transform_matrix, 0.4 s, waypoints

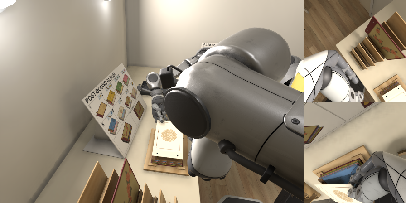R 574 -138 890, -39 92 -4, -5 -7 -100, 0, tips 17 41 135, 26 55 135, 7 55 136, -11 47 60. L 477 251 1125, 2 -76 -65, 2 -65 76, 10, tips 15 -31 134, 17 -69 135, 7 -47 80, -11 -43 71. Base. Camera 533 548 1411, 11 -85 -52, -99 -15 4
right matrix: 0.920 -0.053 -0.389 0.574 0.385 -0.066 0.920 -0.138 -0.074 -0.996 -0.041 0.890; gripper: 0.000; thumb: 0.017 0.041 0.135; index: 0.026 0.055 0.135; middle: 0.007 0.055 0.136; ring: -0.011 0.047 0.060
left matrix: 1.000 0.019 0.021 0.477 0.029 -0.645 -0.763 0.251 -0.001 0.764 -0.646 1.125; gripper: 0.010; thumb: 0.015 -0.031 0.134; index: 0.017 -0.069 0.135; middle: 0.007 -0.047 0.080; ring: -0.011 -0.043 0.071
base: 0.000 0.000 0.000

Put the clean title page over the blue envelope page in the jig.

right matrix: 0.920 -0.054 -0.388 0.574 0.385 -0.065 0.921 -0.138 -0.075 -0.996 -0.039 0.886; thumb: 0.013 0.054 0.130; index: 0.024 0.049 0.134; middle: 0.006 0.051 0.132; ring: -0.011 0.046 0.060
left matrix: 0.999 0.023 0.030 0.476 0.037 -0.639 -0.768 0.251 0.002 0.769 -0.639 1.124; gripper: 0.011; index: 0.017 -0.070 0.135; middle: 0.006 -0.047 0.080; ring: -0.011 -0.044 0.071
